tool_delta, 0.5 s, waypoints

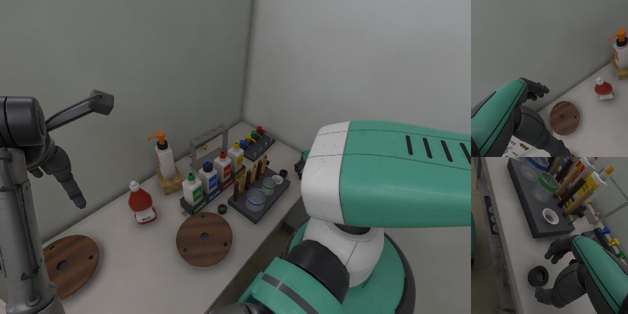R 391 752 707, 0 100 0, -100 0 -4, 52, tips 15 13 124, 24 80 125, 6 80 126, -10 40 66, -21 39 59. L -288 328 254, 1 100 1, 74 0 -67, 96, tips 15 12 123, 21 -106 124, 4 -106 125, -13 -107 122, -28 -104 102. Base. Camera 800, 5 69 72, 100 -7 0

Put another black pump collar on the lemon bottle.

R499501532500500500501t500500500i500500500r500500500l500500500 L500500500 B500500500
